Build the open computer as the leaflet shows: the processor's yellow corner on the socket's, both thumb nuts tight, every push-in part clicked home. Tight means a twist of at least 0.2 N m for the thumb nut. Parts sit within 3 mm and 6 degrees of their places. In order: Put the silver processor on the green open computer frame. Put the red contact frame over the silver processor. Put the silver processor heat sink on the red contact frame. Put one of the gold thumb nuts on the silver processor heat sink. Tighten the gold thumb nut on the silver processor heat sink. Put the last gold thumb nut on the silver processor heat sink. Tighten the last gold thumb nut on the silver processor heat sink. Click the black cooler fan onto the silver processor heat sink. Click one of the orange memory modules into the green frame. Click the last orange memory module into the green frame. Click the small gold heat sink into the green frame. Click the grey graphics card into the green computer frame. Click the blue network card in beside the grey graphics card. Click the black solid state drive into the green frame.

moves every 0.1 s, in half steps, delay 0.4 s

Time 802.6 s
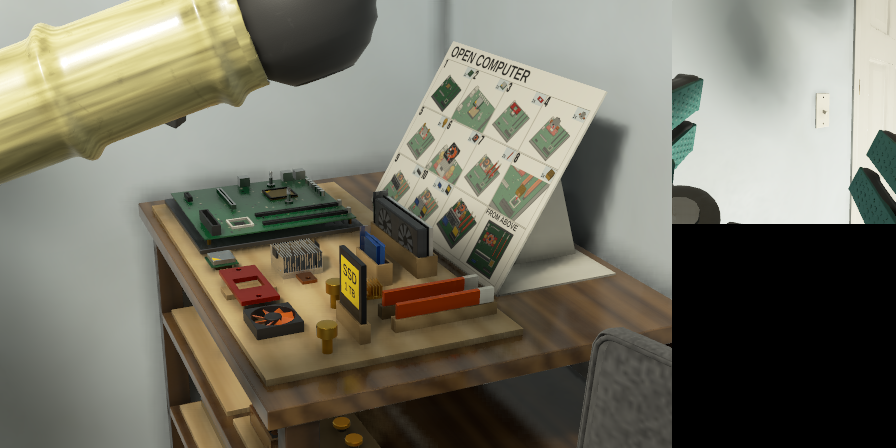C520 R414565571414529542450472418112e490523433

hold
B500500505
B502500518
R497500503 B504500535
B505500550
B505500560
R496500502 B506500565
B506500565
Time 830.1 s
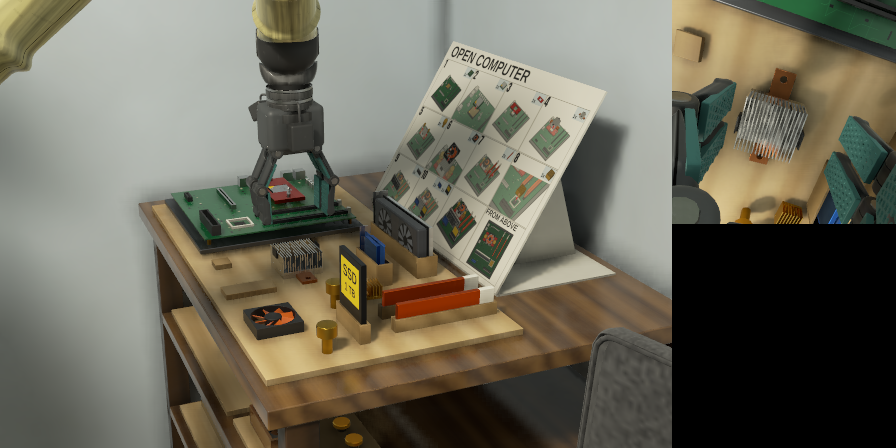C520 R482611571501600501593499537079e479482474

hold
R499514504
R496528504497502500500
R497532503
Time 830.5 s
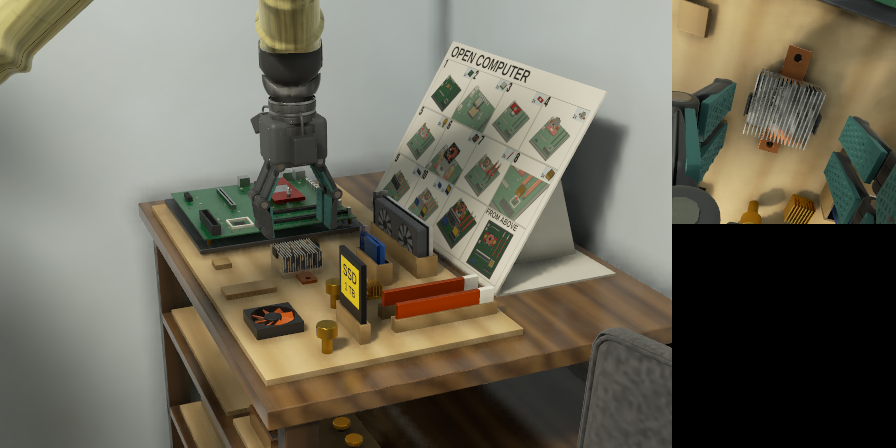C520 R482613567500600500593500537079e480483472

R500530500
R500526497
R499524499
hold
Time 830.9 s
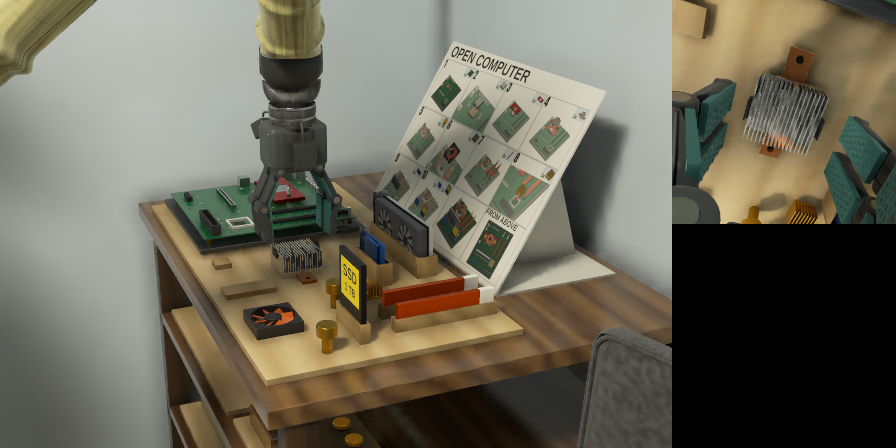C520 R482617567500600499593501536079e480484475

hold
hold
R500500500
R500502500500500500460
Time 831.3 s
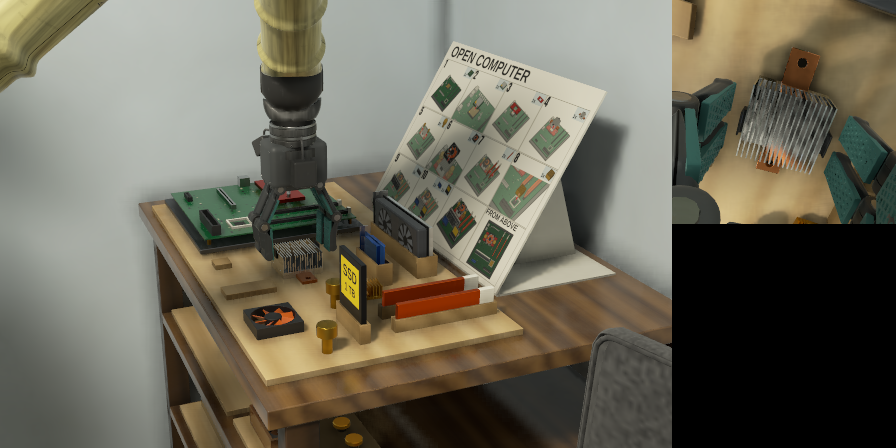C520 R482623567500600499593501536079e480486478

R500500500500500500460
R499498499500500500460
R499500499500500500460
R499498501501500499490
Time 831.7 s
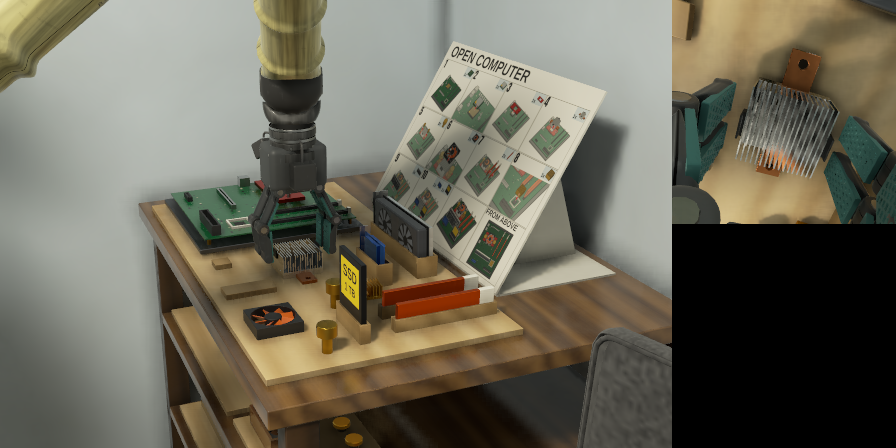C520 R482623567500600499593501536079e480486478

R499498501500500500490
R499496501500500500490
R500480503e500496489
R499458510500498500500e495488485
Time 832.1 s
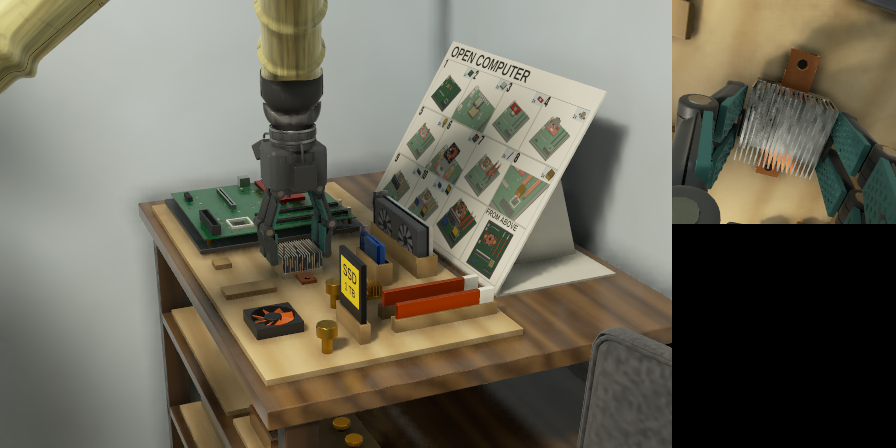C520 R482623567500600499593501536064e481486478

R494440533e489486500
R489434561e482488522
R487450587e480498550
R484468604e481510573
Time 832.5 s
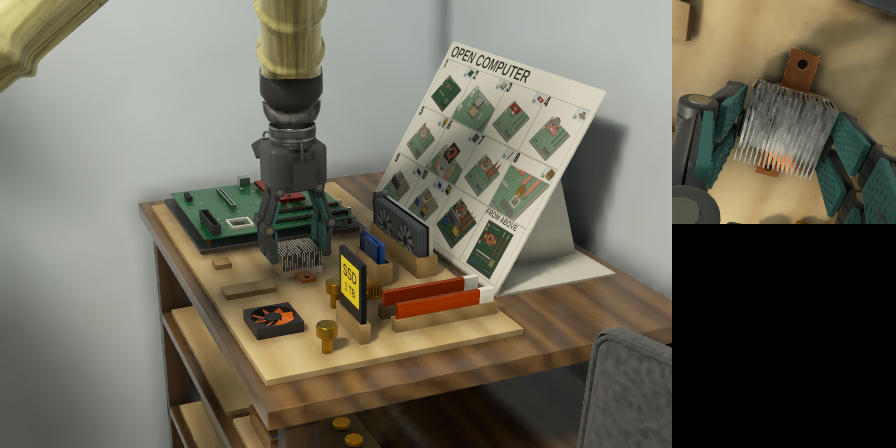C520 R482620568500600499593500536064e480485476

R485482609501500499500e480520583
R485488609e478524584
R482488609e477528583
R482488609e475530584
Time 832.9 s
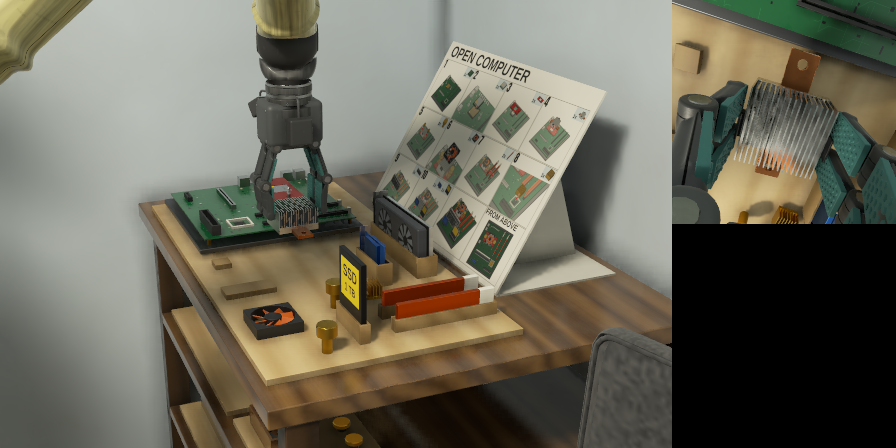C520 R480608582500600499593501537064e476484486

R483490605501500499500e474534580
R484492601
R487496587
R489502570
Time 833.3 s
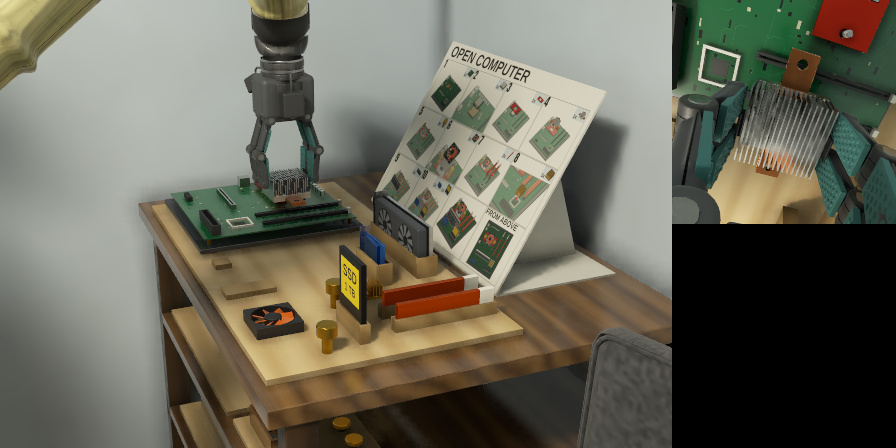C520 R477606603500600499593501537064e472489500

R493510545
R496514527
R500510511
hold
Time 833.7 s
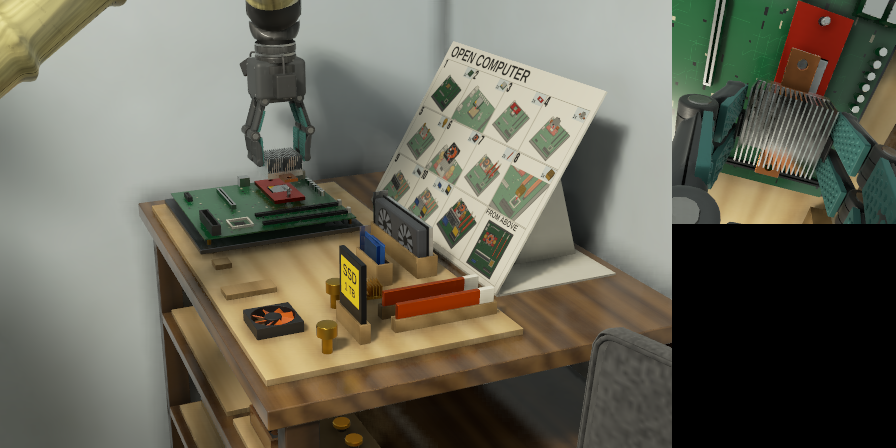C520 R474604625500600498593500537064e467496517

hold
hold
hold
R500504497
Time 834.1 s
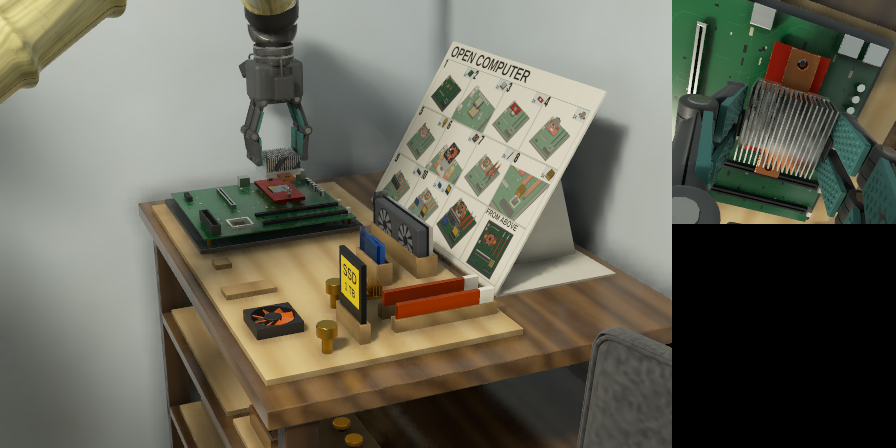C520 R473607632500600499593500537064e464501523

R501508496
R501510499
R500508500
R500510500
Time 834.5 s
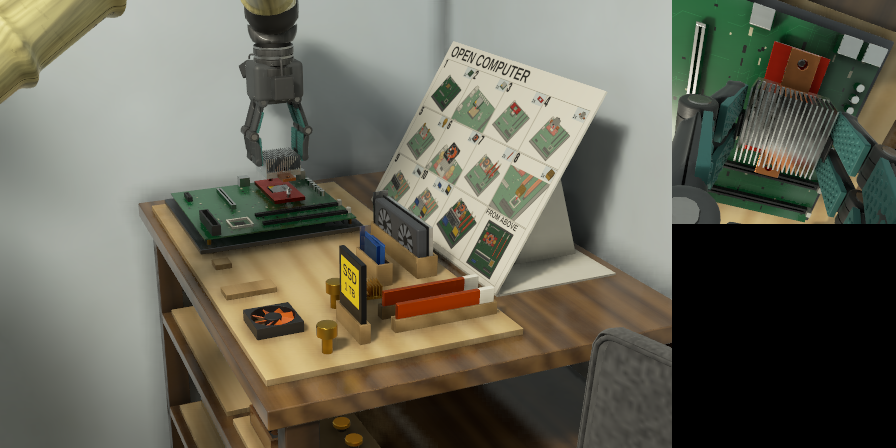C520 R473607632500600499593500537064e464501523

R499510499
R499510499
R499510499
R500510500
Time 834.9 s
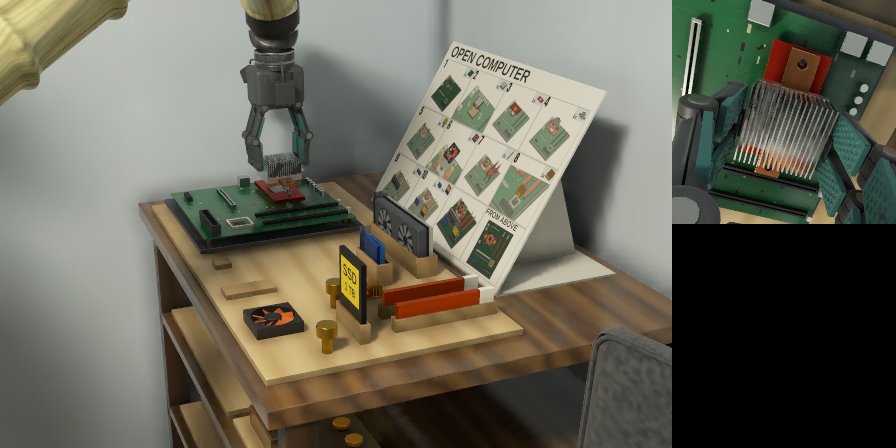C520 R473609632500600499593500537064e465502523

R500510500
R499510499
R499508499
hold
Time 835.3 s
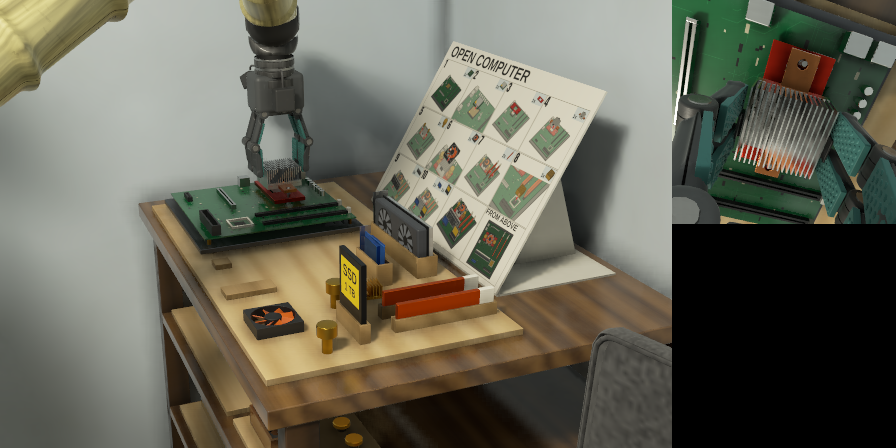C520 R473612632500600500593500537064e465503524

R500498500
hold
hold
hold
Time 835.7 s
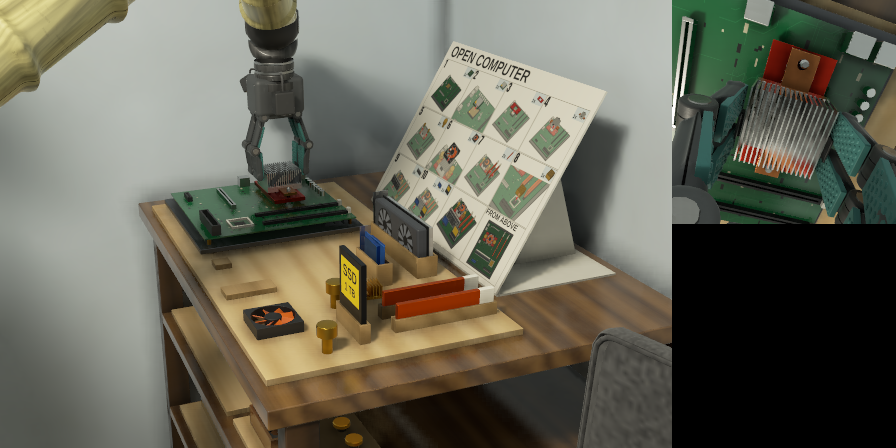C520 R473613632501600500593499537064e465503524

hold
hold
R499496499
R499492499
